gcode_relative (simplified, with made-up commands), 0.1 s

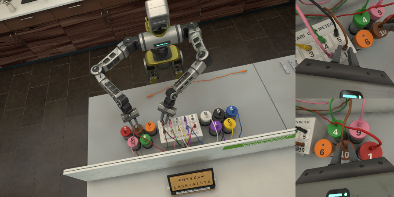R 593 -286 131, 60 17 -78, 27 -96 0, 21. L 592 -99 129, 47 -41 -78, -66 -75 0, 21. Base. Camera 1112 -72 1351, -50 -7 -86, 14 98 -17

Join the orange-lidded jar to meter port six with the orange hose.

T1 G91 G1 X-14.0 Y3.3 Z15.6 A-2.3 B1.5 C2.0 S21.4
T2 G91 G1 X-10.5 Y12.9 Z13.9 A1.7 B0.9 C-1.0 S21.4
